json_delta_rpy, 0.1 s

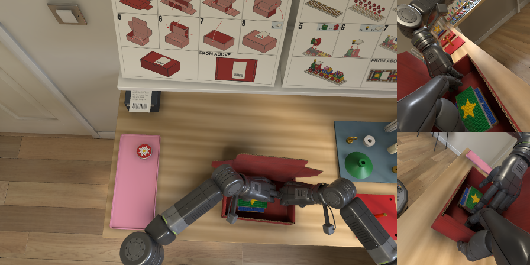R 562 -76 26, 0 -9 -100, 1 100 -9, 5, tips 14 36 123, 21 55 124, 5 57 124, -12 57 122, -28 57 109. L 553 51 54, 0 0 -100, -10 100 0, 96, tips 15 16 121, 21 -110 122, 4 -110 123, -12 -111 119, -28 -109 99. Base. Camera 369 202 1163, 33 6 -94, 16 -99 -1

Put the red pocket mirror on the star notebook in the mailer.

{"right": {"grip": 0.00}, "left": {"position": {"x": -0.1, "y": 1.9, "z": 14.1}}}
